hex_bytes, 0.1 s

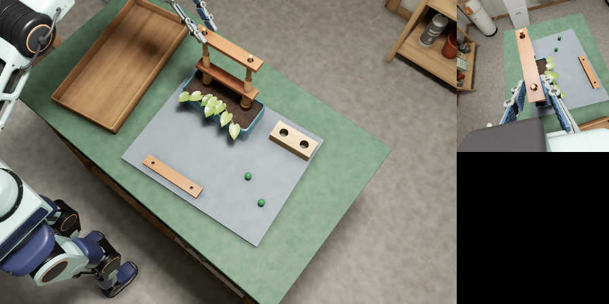R -62 918 730, 50 79 -36, -58 -1 -82, 35. Base. Camera 1276, 0 93 38, 100 0 0

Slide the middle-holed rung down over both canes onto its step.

7E7803819800800800FF1800800800
